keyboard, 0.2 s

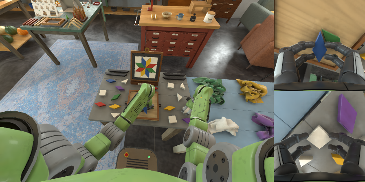R 400 774 339, 0 100 -1, -70 -1 -71, 48, tips 19 -33 133, 18 30 131, -18 31 131, -18 -31 131. L 60 760 343, 0 100 0, 95 0 31, 22, tips 19 20 131, 18 -18 131, -18 -19 131, -18 20 131. Base. Camera 795, 0 83 56, 100 0 0

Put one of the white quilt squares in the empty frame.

R> f6 x6 thumb 0 3 -2 index 0 -3 1 middle 0 -3 1 ring 0 2 1 L> d2 f3 w1 x15
